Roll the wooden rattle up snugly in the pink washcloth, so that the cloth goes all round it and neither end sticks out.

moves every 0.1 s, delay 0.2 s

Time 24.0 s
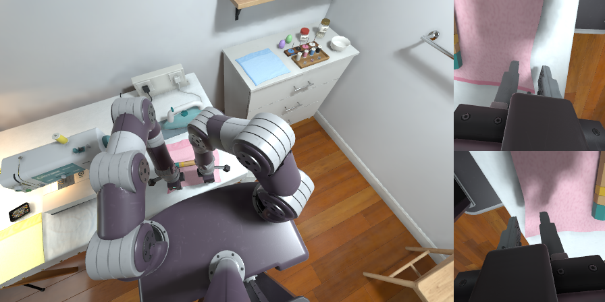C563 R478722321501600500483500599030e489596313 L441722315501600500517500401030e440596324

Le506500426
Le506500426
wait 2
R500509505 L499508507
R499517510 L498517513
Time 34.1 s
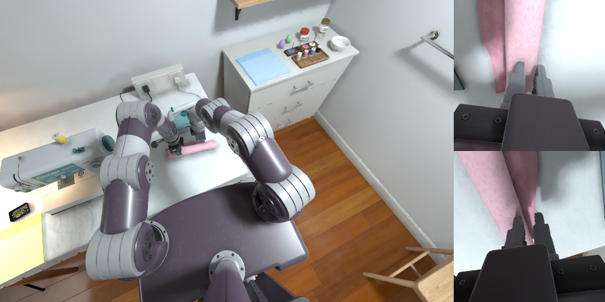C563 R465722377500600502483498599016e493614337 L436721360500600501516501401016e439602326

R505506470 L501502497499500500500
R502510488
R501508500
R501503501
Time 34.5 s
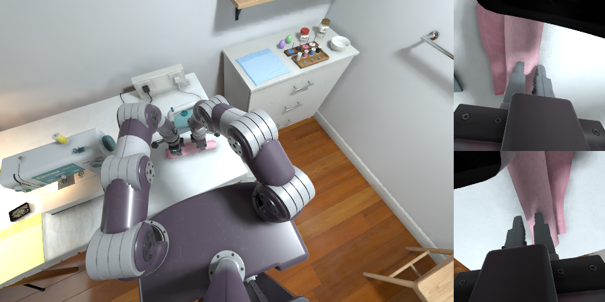C563 R467722365500600501483499599016e492607333 L436722361500600501517501401016e438604327

hold
hold
hold
hold
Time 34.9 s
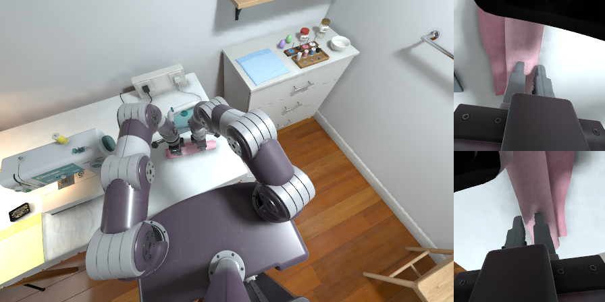C563 R467723366500600500483500599016e492609333 L436722361500600501517501401016e439604327

R499500511 L498502510500500500500
R497499523 L496501521501500500500
R495499532501500500500 L495501530503500500500
R495500535502500500500 L494501534504500501500
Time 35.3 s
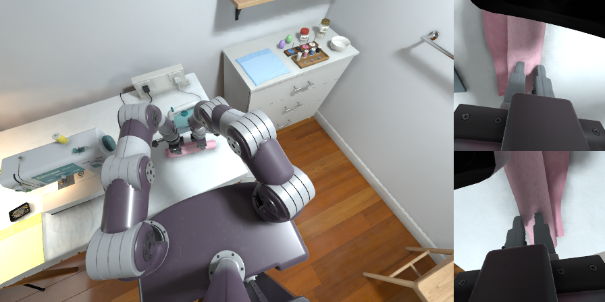C563 R466723369500600500483500599016e492610334 L436722364500600501517501401016e438605327

R496501533503500500500 L494501533505500501500
R497502529 L496503528505500501500
R498503518 L498499515
R501502506501500500500 L501494498500500500500
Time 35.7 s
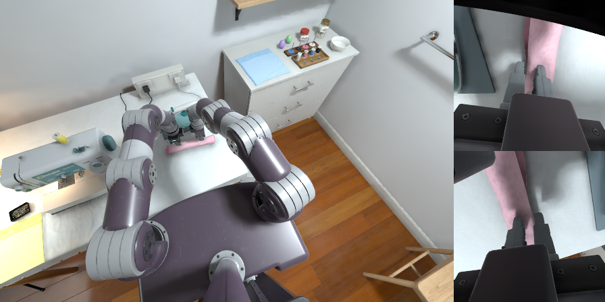C563 R464722383500600503483498599016e493617339 L433721377499600506517506402016e438611327

R502501500 L505495475497500499500
R502500498 L508500460495500499500
R502495496 L506506470
R503490491 L502510489
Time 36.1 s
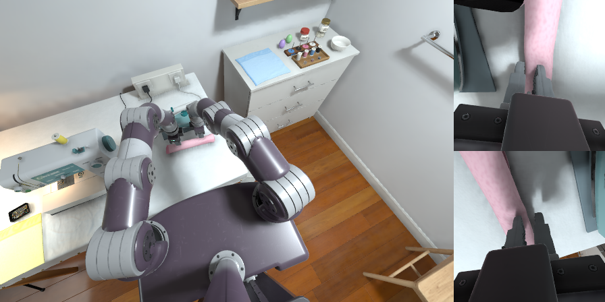C564 R463722385500600503483497599016e493620339 L434719372500600505517505401016e438609326

R505493476499500500500 L500508498
R506499463497500499500
R504506473 L500505498
R501510492 L500505500
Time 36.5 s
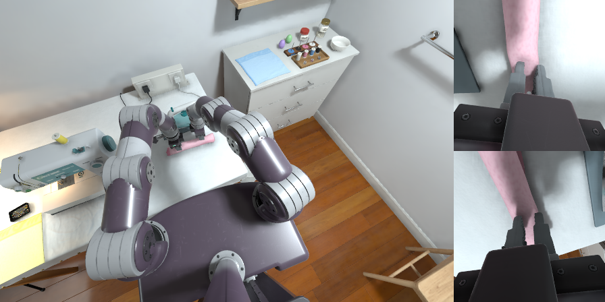C563 R465720378500600502483498599016e493614338 L435721368500600504517503401016e438607327

R498507511500500500500 L498504511501500500500
R497502523501500501500 L495504523502500501500
R495502533502500501500 L494504533504500501500
R495502537503500500500 L494504538505500501500
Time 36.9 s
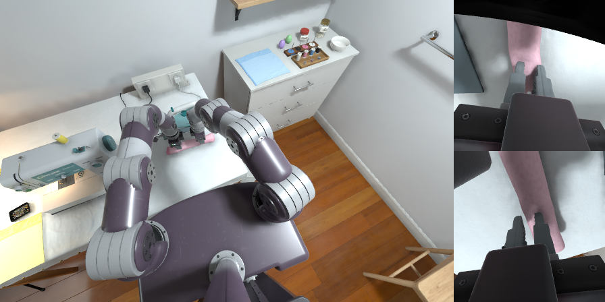C563 R464722378500600502483499599016e492614337 L434721372500600505517505402016e438608327

R496501535503500500500 L495504536505500501500
R497501530 L496506530505500501500
R499501518502500500500 L498503518
hold
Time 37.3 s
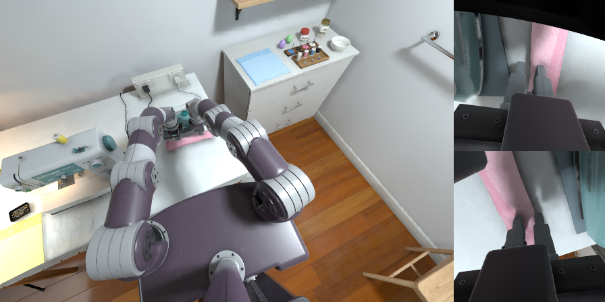C563 R462722392500600504483496598016e494625340 L432721386498599510516510402016e438619326

hold
hold
L500499499
hold
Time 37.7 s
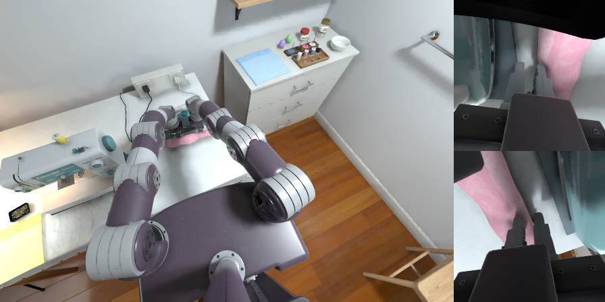C564 R462723395500600506483494598016e495630341 L431722389498599512516513402016e438625325

L499500499
hold
hold
hold
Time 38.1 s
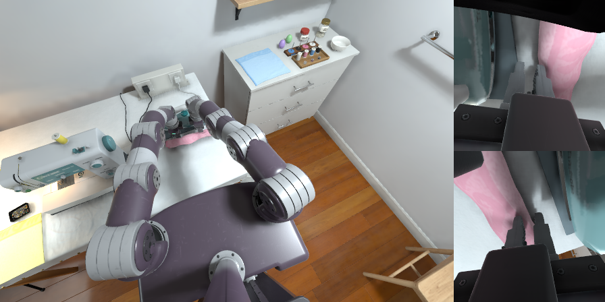C564 R462723395500600506483494598016e494630341 L431722389498599513516513402016e438625325

R502499498e499496502 L500497499
R502496498e498490504 L500494499
R501492499e498486504 L501490498
R501486499500500500508 L501486498500500500508
R501478497 L501478497
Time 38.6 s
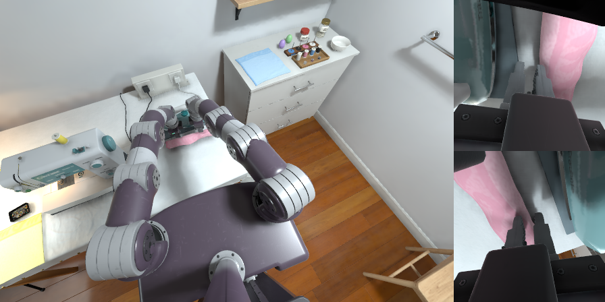C564 R462722394500600506483494598016e494628341 L431721389498599513516513402016e437624325

R501470495500500500537 L501470495500500500534
R502462489 L502462490
R503457483500500500536 L503457483500500500537
R505458476 L504458476
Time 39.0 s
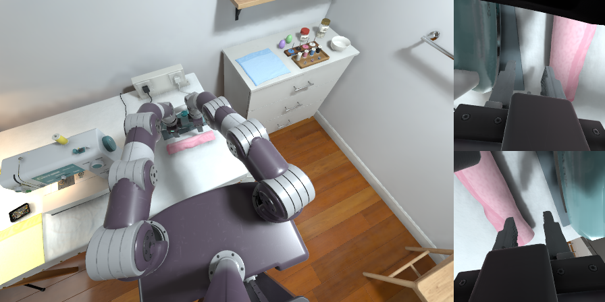C564 R462715394500600506483494598053e493616342 L431714388498599513516513402053e437613326

R505464473 L505464473
R504478481 L504478481
R502491492 L502491492
hold
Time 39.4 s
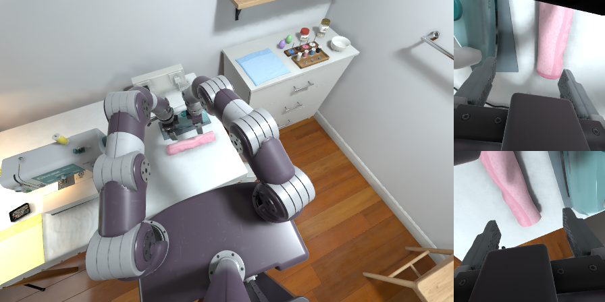C564 R463698385499600507483493598089e493594339 L433697379498599514516514402090e438590324

hold
hold
hold
hold
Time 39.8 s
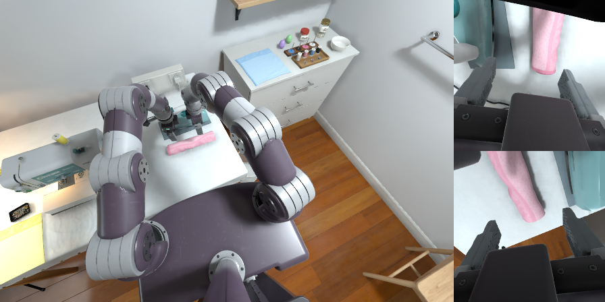C564 R464696383500600506483494598089e493591338 L433695378498599513516513402090e438587323

R500498498 L501498499
hold
hold
hold
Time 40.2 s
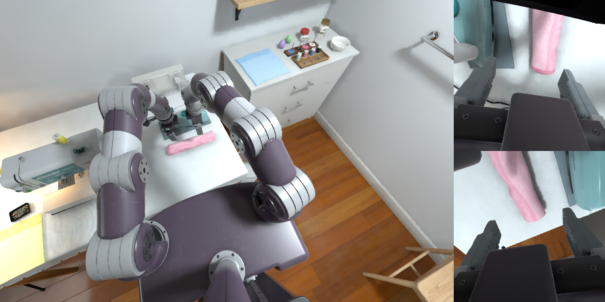C564 R464696383500600506483494598089e493591338 L433695378498599513516513402090e438587323

hold
hold
hold
hold
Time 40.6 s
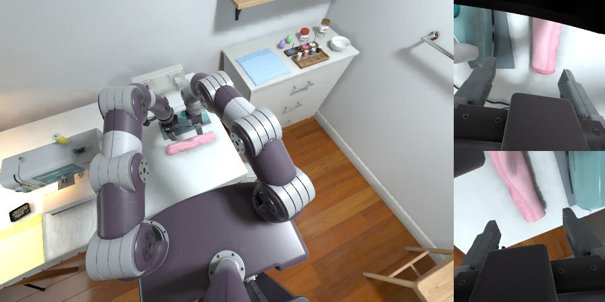C564 R464696383500600506483494598089e493591338 L433695378498599513516513402090e438587323

hold
hold
hold
hold
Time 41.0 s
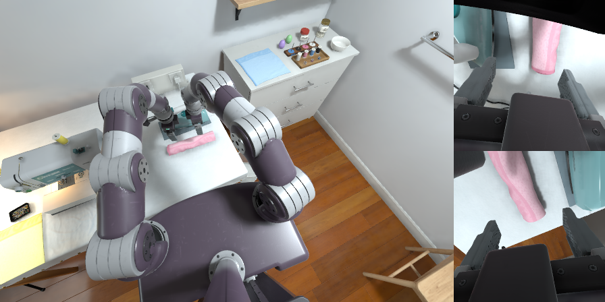C564 R464696383500600506483494598089e493591338 L433695378498599513516513402090e438587323

done
